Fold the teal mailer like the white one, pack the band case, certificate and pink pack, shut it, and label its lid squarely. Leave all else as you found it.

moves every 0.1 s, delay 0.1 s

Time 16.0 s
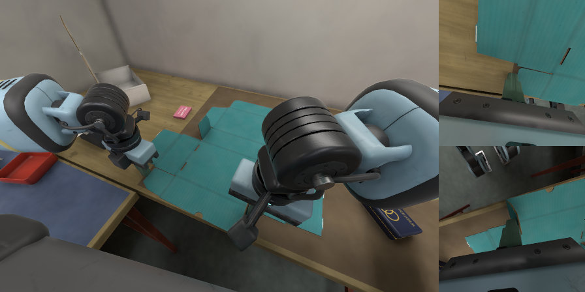C549 R513580279490599505410489542000e596533275 L448594311500600500591500458000e374536287 E513548

R479522511504500509500
R484524508503500506500
R491520505
R496514502501500501500
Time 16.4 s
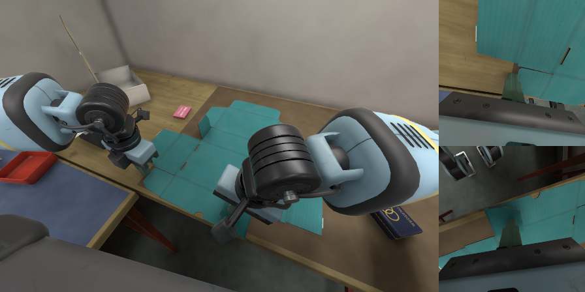C549 R504589283479597510412477541000e594540276 L448594311500600500591500458000e374535287 E513548

hold
R499504500 L500500500
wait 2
R499505500 L503500499
L505499498
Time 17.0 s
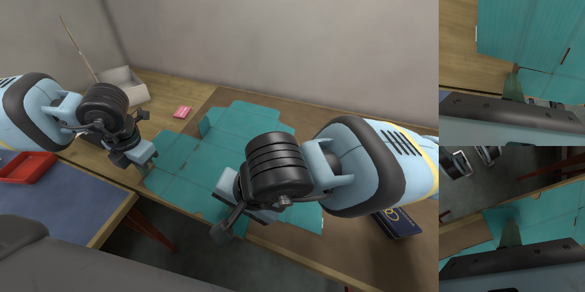C549 R504591284478597511412476541000e593542277 L448594311500600500591500458000e374535287 E513548

L505496498
L505491497
L507486497
L509482496
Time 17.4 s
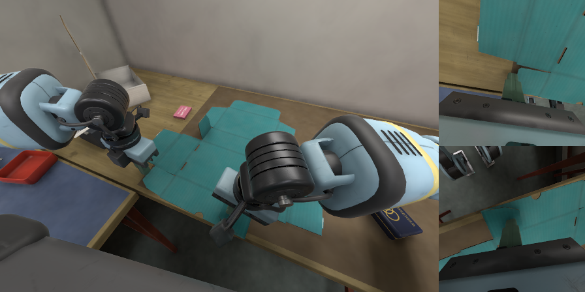C549 R504591284479597511412476541000e593542276 L448591311499600501591501458000e375534288 E513548

L513480494
L518479491
L525482488499501497500
L529489486498501496500
